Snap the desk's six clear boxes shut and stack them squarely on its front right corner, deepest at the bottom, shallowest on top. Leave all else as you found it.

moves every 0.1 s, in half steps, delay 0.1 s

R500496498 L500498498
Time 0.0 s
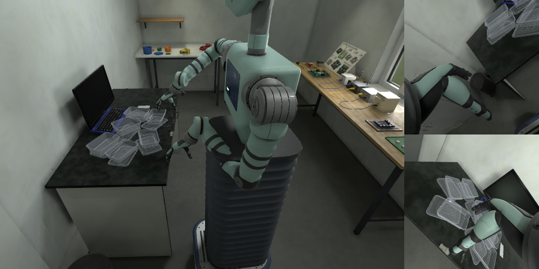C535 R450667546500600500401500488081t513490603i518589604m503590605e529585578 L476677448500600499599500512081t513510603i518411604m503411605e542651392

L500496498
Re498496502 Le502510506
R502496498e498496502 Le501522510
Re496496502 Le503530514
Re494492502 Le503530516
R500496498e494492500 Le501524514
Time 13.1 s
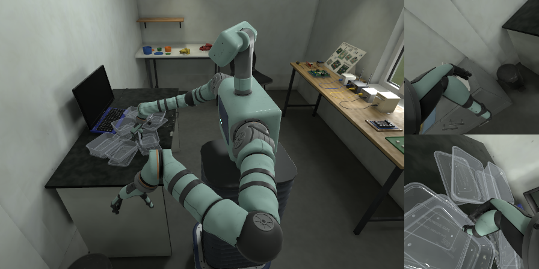C535 R404715538519598507408520467003t513531604i517547605m504545605e488652552 L451647357500600500599500512081t513510603i518411604m503410605e529605309

Rt500504500i500495500
Rt500504500i500496500m500499500
Rt500505498i500497498m500498498
Rt501511495i500493496m500496497
Rt501516493i499490495m500494497
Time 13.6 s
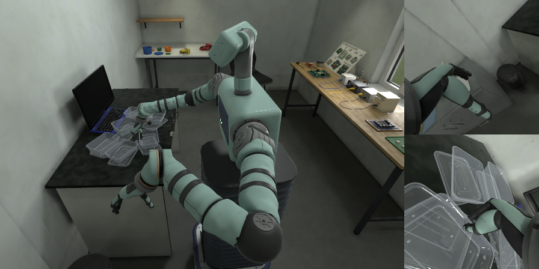C535 R404715538519598507408520467000t513533604i518544605m503543605e488652552 L451647357500600500599500512081t513510603i518411604m503410605e529605309

Ri499491496
hold
hold
R502494500
R504486500
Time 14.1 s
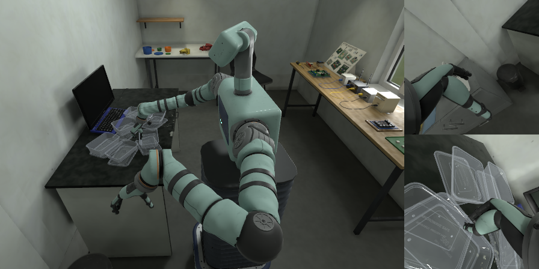C535 R404715538519598507408520467000t513534604i517543605m503542605e488652552 L451647357500600500599500512081t513510603i518411604m503410605e529605309

R506474500
R508462502
R519450509500500498500
R531444518
R548446531
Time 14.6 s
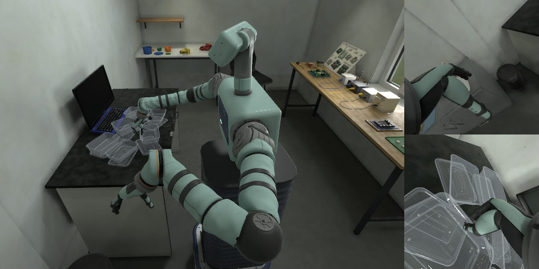C535 R408704540519598507408520467000t513534604i517543605m503542605e492647558 L451647357500600500599500512081t513510603i518411604m503410605e529605309

R562452540
R562462540
R554472535e550476531
R541482525
R525488516
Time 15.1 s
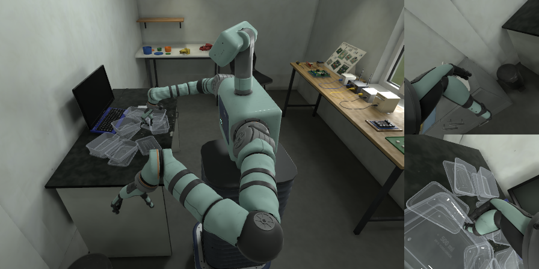C535 R423695549519598507408520467000t513534604i517543605m503542605e506639569 L451647357500600500599500512081t513510603i518411604m503410605e529606309

R512492507
hold
hold
hold
B500499501
B498495502
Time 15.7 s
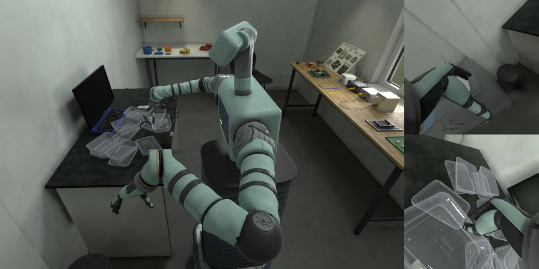C535 R424695550519598507408521467000t513534604i517543605m503542605e507638570 L451647357500600500599500512081t513510603i518411604m503410605e529606309

B496489504
B495483507
B494478509
B492473511
B490468514
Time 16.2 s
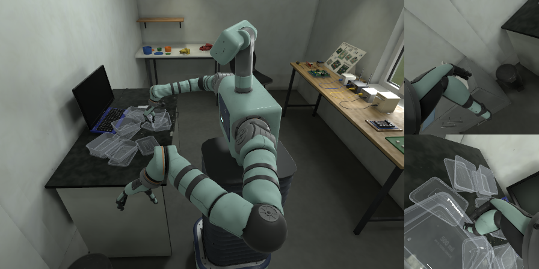C535 R423694556519598508409521464000t513534604i517543605m503542605e506638579 L454647363500600500599500514081t513510603i518411604m503410605e535605319

B488463516
B487458517
B486453519
B485449521
B484446522
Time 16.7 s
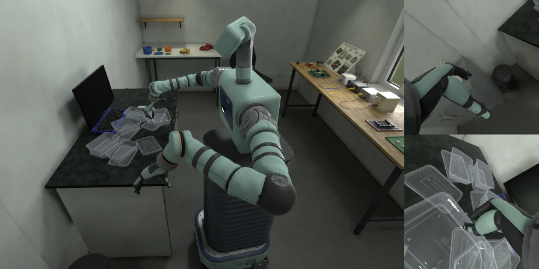C535 R420694571519598509412521458000t513534604i517543605m503542605e500638601 L464647381500600500598500521081t513510603i518411604m503410605e548606344

B483443523
B482439525
B482436526
B481435527
B480434528
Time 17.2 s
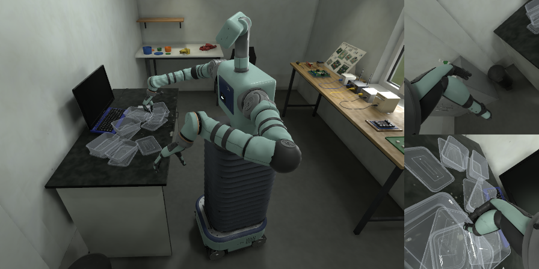C535 R413694593518598511416521450000t513534604i517543605m503542605e490638631 L475647408500600500595500530081t513510603i518411604m503410605e563606380

B480432528
B480431528
B480432528
B480431528
B480432528
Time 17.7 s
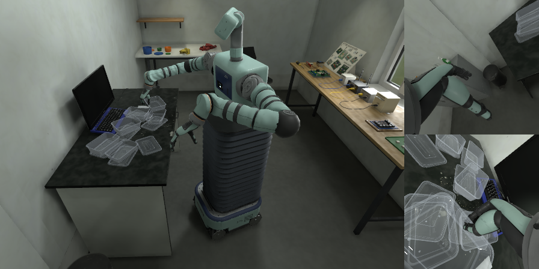C535 R402695617517598512422521441000t513534604i517543605m503542605e475638664 L485647440500600500591500540081t513510603i518411604m503410605e575606422

B481434528
B482435527
Rt500514494m501495497 B482438525
B482441524
B483443524
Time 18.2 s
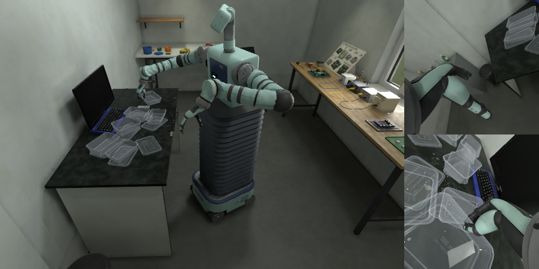C535 R390695639515598514429521433000t513534604i517543605m503542605e458638692 L490647472500600500587500550081t513510603i518411604m503410605e582606462

B484446522
B485450520
B487455519
B488459517
B489464515
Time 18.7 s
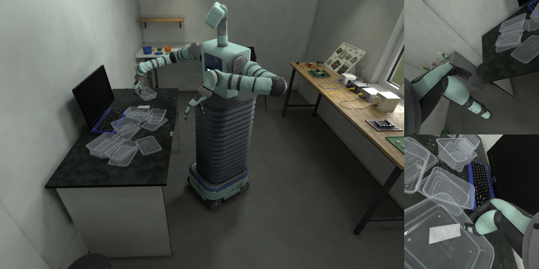C535 R379695655514598515434520428000t513534604i517543605m503542605e443638712 L493647496500600500582500557081t513510603i518411604m503410605e585606492

B490469513
B492474511
B494480508
B495485506
B497490504
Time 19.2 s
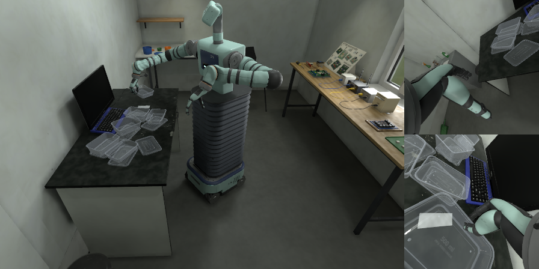C535 R373695663513598516437521425000t513534604i517543605m503542605e435638722 L493647509500600500580500560081t513510603i518411604m503410605e586606508

hold
hold
hold
hold
hold
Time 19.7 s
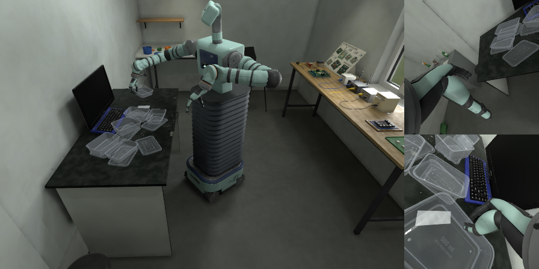C535 R372695663513598516438521425000t513534604i517543605m503542605e434638723 L493647510500600500580500561081t513510603i518411604m503410605e585606509

hold
R502500504500496500500
R506502506500490500500
R509504511500482500500
R511506515500474500500
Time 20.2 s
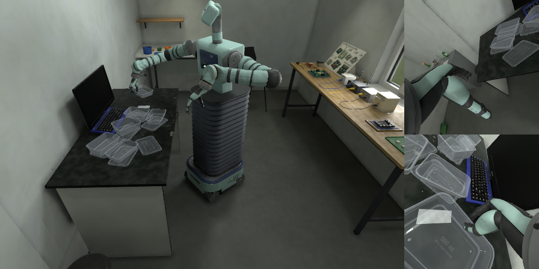C535 R373695665512598516442521421000t513534604i517543605m503542605e435639723 L493647510500600500580500560081t513510603i518411604m503410605e585606509

R513510519500468500500
R513514521500466500500
R513514521500466500500
R515512521500464500500
R515512521500464500500
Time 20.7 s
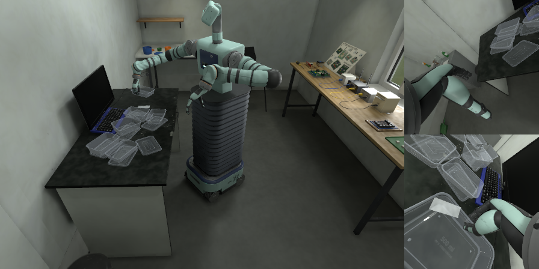C535 R375699670507598519469520407000t513534604i517543605m503542605e437640724 L493647510500600500580500560081t513510603i518411604m503410605e585606509

R515512523500464500500
R515512523500464500500
R513512521500464500500
R513514521500464500500
R515514521500464500500
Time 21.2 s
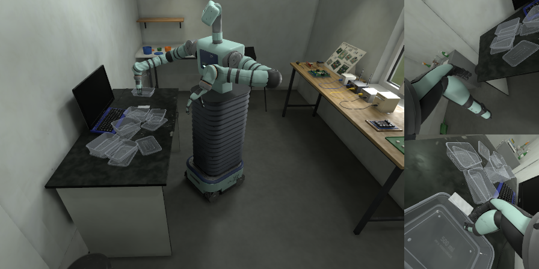C535 R379704676499598520504520402000t513534604i517543605m503542605e438643724 L493647510500600500580500560081t513510603i518411604m503410605e585606509

R515512523502464500500
R515512523502464500500
R515512521500464500500
R513512521500464500500
R511510519500468500500
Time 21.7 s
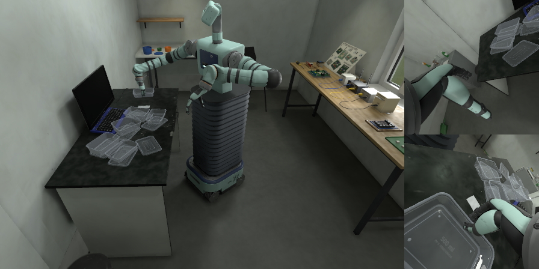C535 R382708682492598518538520410000t513534604i517543605m503542605e438644723 L493647510500600500580500560081t513510603i518411604m503410605e585606509

R511508517500474500500
R509506513502482500500
R505502508502488500500
hold
hold
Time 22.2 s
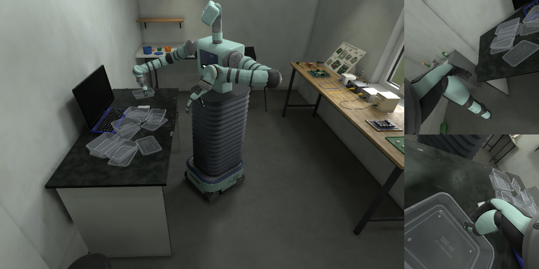C535 R384711685489598517554520419000t513534604i517543605m503542605e438645722 L493647510500600500580500560081t513510603i518411604m503410605e585606509

hold
R502504500500496500500
R502512500500492498500
R502516502500490498500
R502518500500490500500
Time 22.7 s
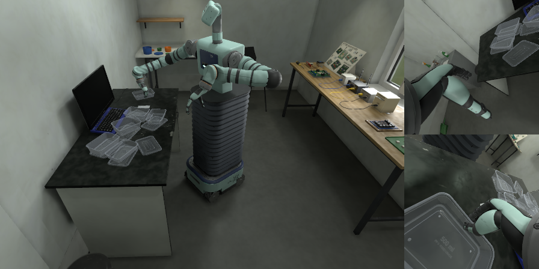C535 R384714686489598516559519421000t513534604i517543605m503542605e437646720 L493647510500600500580500560081t513510603i518411604m503410605e585606509

R502514500
R502506500
R502500500
R502498500
hold
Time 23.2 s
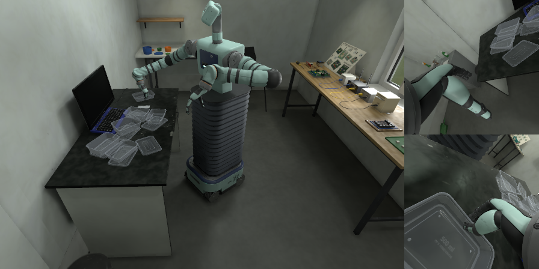C535 R384716686489598516561520423000t513534604i517543605m503542605e437648719 L493647510500600500580500560081t513510603i518411604m503410605e585606509

hold
Rt500511496i500494497m501496498
Rt500504499i500498499m500499499
Rt500499500i500501500m500501500
Rt500499500i500501500
Rt500498500i500502500m500502500
Rt500498500i500502500m500503500
Rt500494500i500506500m500508500
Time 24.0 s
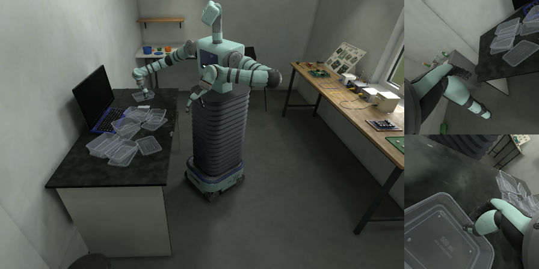C535 R384716686489598516561520423002t513531604i518546605m503545605e437648719 L493647510500600500580500561081t513510603i518411604m503410605e585606509

Rt500490500i500510500m500512500
Rt500492500
hold
hold
hold
R502494500i500501500
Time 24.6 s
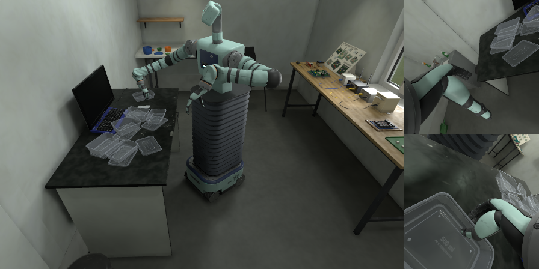C535 R384716686489598516561520423021t513522604i518556605m503556605e437648719 L493647510500600500580500560081t513510603i518411604m503410605e585606509

R504484498
R504472496
R506458494
R508448493
R506454494
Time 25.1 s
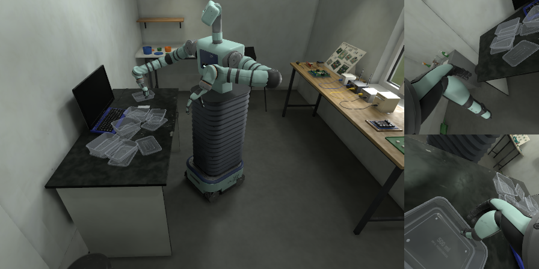C535 R385709684488598516561520423022t513522604i518557605m503557605e437643722 L493647510500600500580500561081t513510603i518411604m503410605e585606509

R504468496500500498500
R504484498
hold
hold
hold
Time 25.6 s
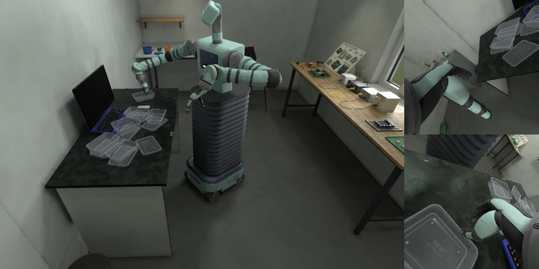C535 R385704684489598516561520423022t513522604i518557605m503557605e437641724 L493647510500600500580500560081t513510603i518411604m503410605e585606509

Rt500499501i500502501
Rt499492502i499510503m500494497
Rt499481502i497521502m501482481
Rt500473499i496527498m502481467
Rt501474497i496523496m502487464
Rm501497477
Rm500499491
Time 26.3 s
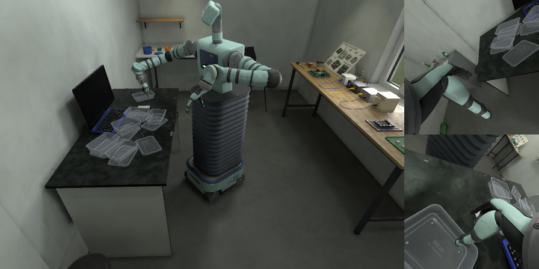C535 R385704684489598516561520423054t513495605i514586605m505537570e437641724 L493647510500600500580500561081t513510603i518411604m503410605e585606509

Rt500497499m500500495
hold
hold
hold
hold
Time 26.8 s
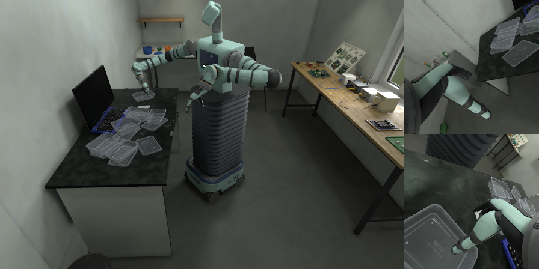C535 R385704684489598516561520423061t513490603i513589604m505537562e437641724 L493647510500600500580500561081t513510603i518411604m503410605e585606509

B501501500
B505507500
B511516499
B518525499
B524533499
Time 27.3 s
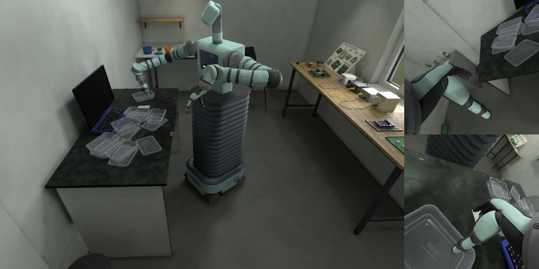C535 R386704677489598516561519423061t513490603i513589604m505537562e437641716 L493646504500600499580500560081t513510603i518411604m503410605e586606500

B529540499
B533546499
B535550498
B536552498
B537552499
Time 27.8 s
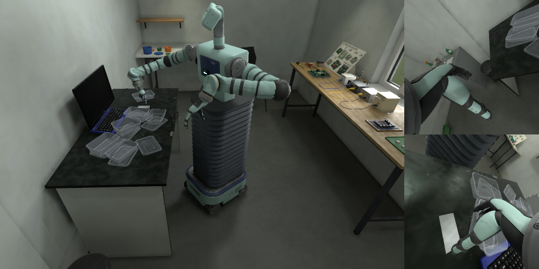C535 R387704645489598516560520423061t513490603i513589604m505537562e438641684 L493647471500600500580500560081t513510603i518411604m503410605e586606468

B536550499
B533547498
B530542498
B526535499
B520527500
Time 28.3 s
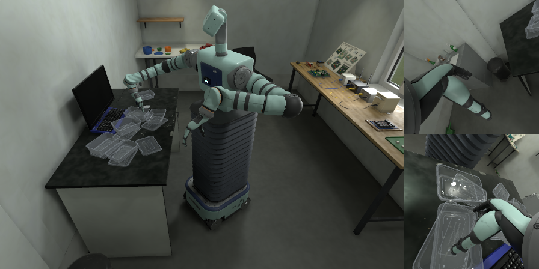C535 R388704615489598517560520422061t513490603i513589604m505537562e440641655 L494647440500600501580500559081t513510603i518411604m503410605e586605438

B513519500
B506510499
hold
hold
hold
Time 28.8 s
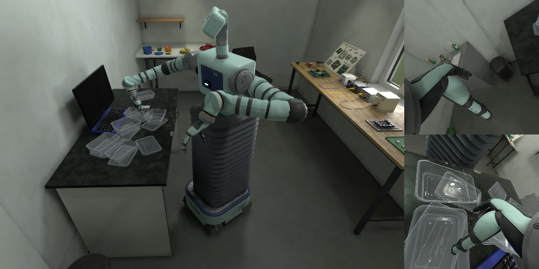C535 R388704610489598516560520422061t513490603i513589604m505537562e440641649 L494647435500600500581500559081t513510603i518411604m503410605e586605432

hold
hold
hold
hold
hold
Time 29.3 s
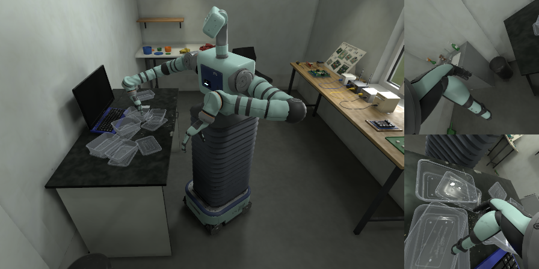C535 R388704609489598517560520422061t513490603i513589604m505537562e440641649 L494647434500600500580500559081t513510603i518411604m503410605e586606432

hold
hold
R504496494500504500500t500504501i500496501
R509492487500510498500t500510499i500489498
R516488475498518498500t500513495i500484490
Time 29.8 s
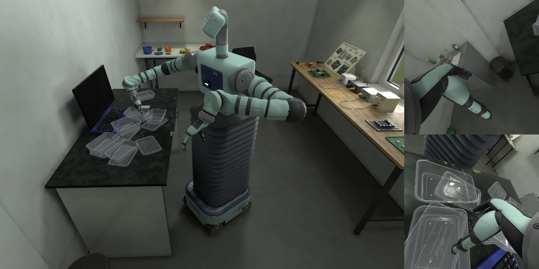C535 R389704608491598517557519420055t513493604i513584605m505537562e440641649 L494647434500600500580500559081t513510603i518411604m503410605e586606432

R522486465498526498500t500514489i500485487
R525484459498532496500t500512488i500490489
R527484456496534496500t500511491i500490495
R529484452494536496500t501511495i501490498
R529484452494536496500t500510498i501489500
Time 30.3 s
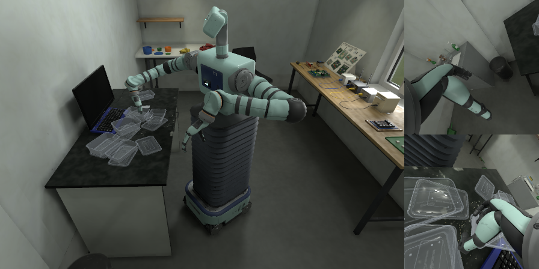C535 R396700596499599516531516406025t513513591i513564592m505537562e443640652 L494647435500600500580500559081t513510603i518411604m503410605e586606432

R529488454496536496500t501511499i501490500
R529492454496536496500t501509500i501495500
R529496452494536498500t501506500i501496500
R529500452494536498500i500499500
R529504454494536498500t499495499i500496499e514522499
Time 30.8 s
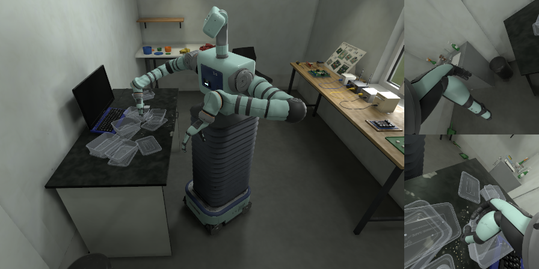C535 R403699582507599512496512401009t515525591i515554592m505537562e446641654 L494647434500600500580500559081t513510603i518411604m503410605e586606432

R531508454494536498500t500497500i500499500e516528497
R531512454494536498500t500501500
R529512454494536500500t500503499i500498499m500500499
R529512454494536500500t500501500i500501500m500500501
R531512454494536500500t500501500i500499500m500500501
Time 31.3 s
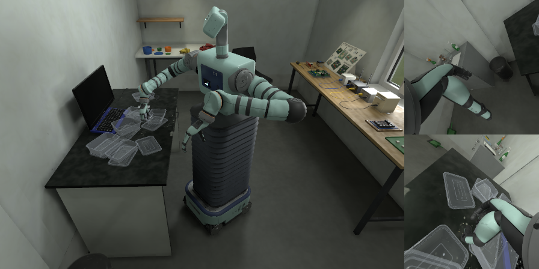C535 R411703569511599503462508408008t514524590i515552591m505537562e450649652 L494647434500600500580500559081t513510603i518411604m503410605e586606432

R531514452494536500500t501504499i501496499m500500499e530558474
R529514452494536500500t500501500i500499500m500500499e536564468
R531512454494536502500t500501500i500501500m499500500e538564462
R531512454494536502500m500500501e543564457
R531512454496536502500
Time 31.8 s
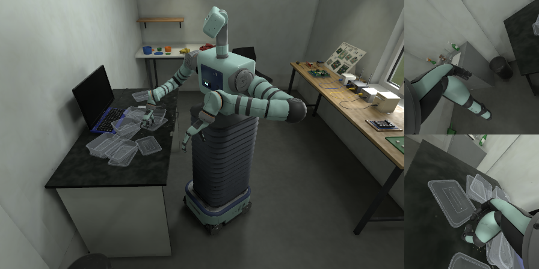C535 R419707555511599494433503426006t515526590i515552591m505537562e460666643 L494647434500600500580500559081t513510603i518411604m503410605e586606432

R531512452496536502500
R531514452494536504500
R531514454496536504500
R527510460496532504500
R522508465496526504500
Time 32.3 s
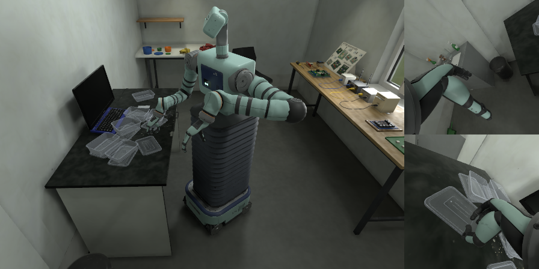C535 R427711541506599486412499453007t515526590i515553591m505537562e475681626 L494647434500600500580500559081t513510603i518411604m503410605e586606432

R517506477498518502500
R511502489500512500500
R504500496500506500500
hold
hold
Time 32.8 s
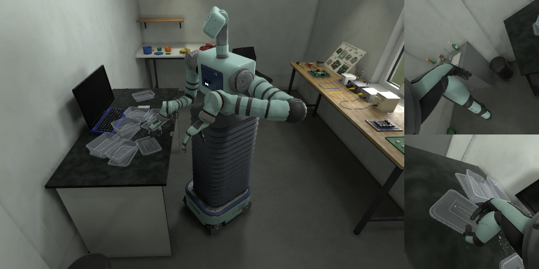C535 R430713538504599485408498462007t515526590i515553591m505537562e481684620 L494647434500600500580500559081t513510603i518411604m503410605e586606432

R502498502
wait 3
R500510502
R500522502
R502530502
R502536502
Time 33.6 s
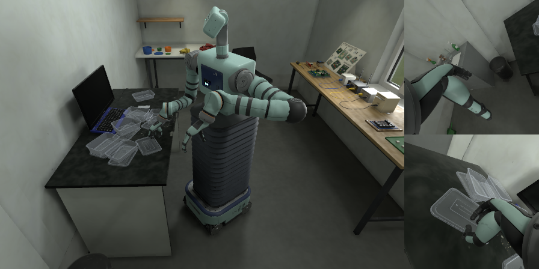C535 R430716537504599485408498462007t515526590i515553591m505537562e481683620 L494647434500600500580500559081t513510603i518411604m503410605e586606432

R502532504
R502522504
R500510502
R500502500
R500500502
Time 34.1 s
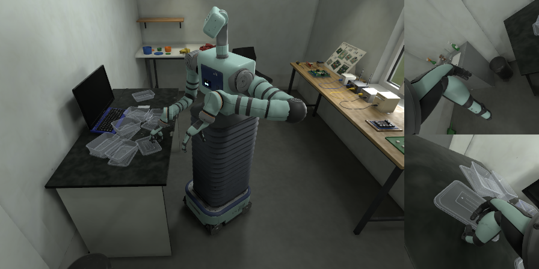C535 R430723538504599485408498462007t515526590i515553591m505537562e481683621 L494647434500600500580500559081t513510603i518411604m503410605e586606432

hold
Ri499501501
hold
Rt500503500i500498501
Rt500505500i500496501
hold
Ri500495500
Rt500497500i500495500
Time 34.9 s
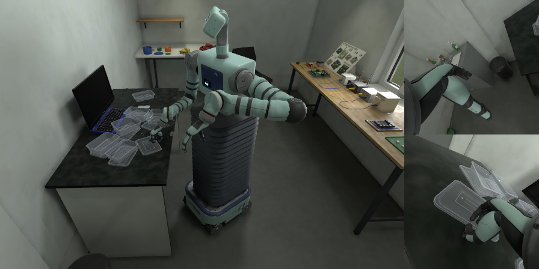C535 R430723538504599485408497462001t515529590i515550591m505537562e481683621 L494647434500600500580500559081t513510603i518411604m503410605e586606432

Rt500497500
Ri500496500
Rt500499500
Rt500504499i500499500m500500499
Rt500506498i500498499m500500497
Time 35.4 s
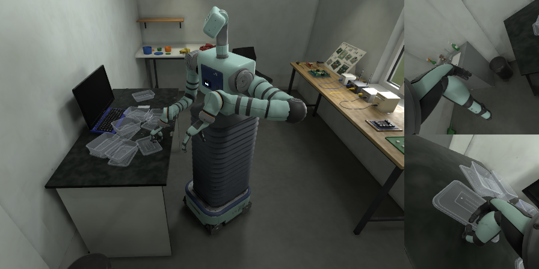C535 R430723538504599485408498462001t514527590i516544591m505537562e481683621 L494647434500600500580500559081t513510603i518411604m503410605e586606432

hold
Rm500500497
Ri501497499m500500497
hold
Rm500500497
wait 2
R502498502
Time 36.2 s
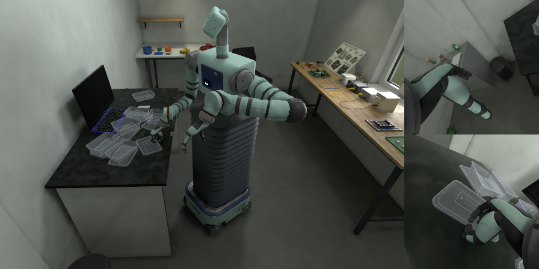C535 R430723538504599485408498462000t514528590i517544591m506537556e481683621 L494647434500600500580500559081t513510603i518411604m503410605e586606432

R504496504
R506494504
R508488506t501504499i500497498
R508480506t501503499i500498498
R508468506e502498506
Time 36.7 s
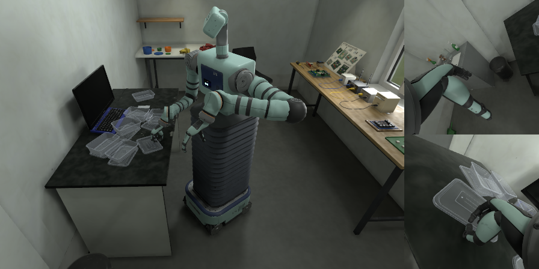C535 R431721539504599485408498462000t514529590i516545592m506537556e482683622 L494647434500600500580500559081t513510603i518411604m503410605e586606432

R505456510e502498504
R501446516500504500500e506500502
R496438526500508500500i500497498
R488434539500512500500t501503499i500496498
R483434553500516500500
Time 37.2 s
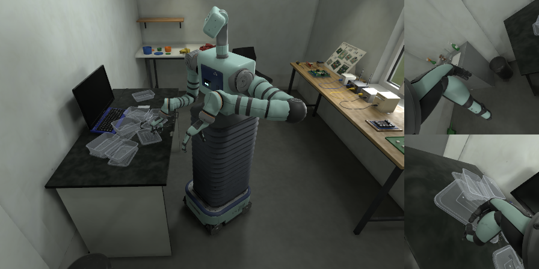C535 R430706545503599484406497467000t514529590i516545591m506537556e485683623 L494647434500600500580500559081t513510603i518411604m503410605e586606432

R476446569500520500500
R471458580502524500500
R466470590502528498500e512492527
R462482596502530498500e512488535
R462490600502532500500e516486535
